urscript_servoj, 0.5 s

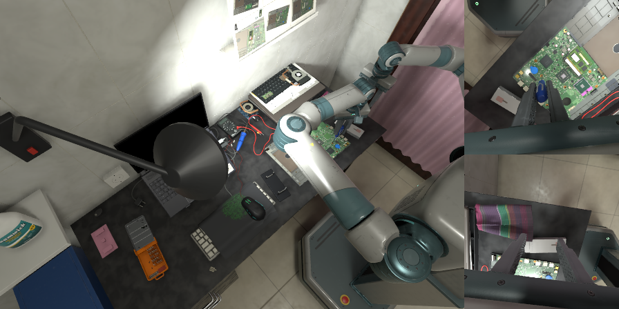R joints 71 63 -64 122 87 -102 -33, 497 -349 148, 0 0 -100, -100 1 0, 61. L joints 93 -4 -96 96 93 -84 -117, 470 -159 119, -1 1 -100, 60 80 1, 19. Torso joints 634. Base. Camera 252 577 1131, 39 -27 -88, -65 -76 -5
servoj([1.2408, 1.0914, -1.1212, 2.1243, 1.5219, -1.7765, -0.5679]) # right
rq_move(134) # right
servoj([1.6264, -0.0753, -1.6841, 1.6747, 1.6209, -1.4595, -2.0382]) # left
rq_move(216) # left
set_torso([0.634])
set_base([0.000, 0.000, 0.0000])

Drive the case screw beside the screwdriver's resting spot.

servoj([1.2398, 1.0920, -1.1259, 2.1236, 1.5185, -1.7722, -0.5692]) # right
servoj([1.6080, -0.0686, -1.6775, 1.6827, 1.5981, -1.4633, -2.6185]) # left
rq_move(255) # left
set_torso([0.636])
set_base([0.000, 0.000, -0.0001])
